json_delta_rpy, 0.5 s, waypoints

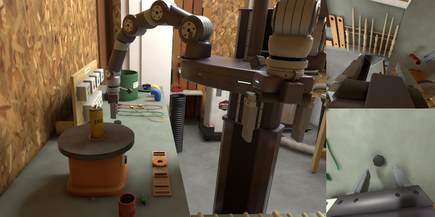R 124 -632 72, 0 1 -100, 68 73 1, 62. L 387 246 334, 1 0 -100, 71 -70 0, 94. Base. Camera 882 388 541, -71 -63 -32, -67 74 3

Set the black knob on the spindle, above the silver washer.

{"right": {"position": {"x": -1.1, "y": -1.3, "z": -2.7}, "rotation": {"roll": -0.2, "pitch": 0.1, "yaw": 0.5}}, "left": {"position": {"x": 0.1, "y": 0.5, "z": -0.3}, "rotation": {"roll": -0.1, "pitch": 0.0, "yaw": 0.0}}, "base": {"forward": -0.1, "left": 0.2, "turn_left": 0.0}}
